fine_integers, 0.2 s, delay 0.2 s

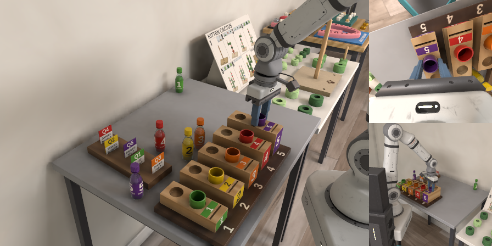R 291 -242 896, 0 0 -100, 66 75 0, 38. Base. Camera 471 610 1417, 5 -84 -54, -100 -6 1
29066,-24247,89566,11129,29340,-52,3778,0,0,0

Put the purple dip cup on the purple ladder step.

29060,-24238,89337,11130,29339,-53,4981,-1,0,0
